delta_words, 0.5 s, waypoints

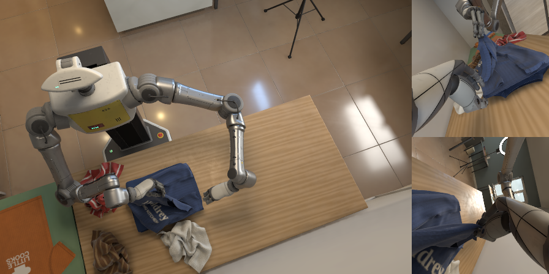R -211 1422 219, 55 80 -24, 58 -16 80, 0, tips 17 41 135, 24 55 136, 7 53 136, -11 51 132. L 33 1507 221, -24 97 -10, 88 26 40, 30, tips 15 -28 134, 25 -74 135, 6 -74 135, -11 -75 132. Base. Camera 2459, 0 94 33, 100 0 0

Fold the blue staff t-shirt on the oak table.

R right 12 down 13 away 46 tipnear 10 tipleft 2t503526489i497484494m499492496 L right 0 close 1t500500501i500501501 B500500500
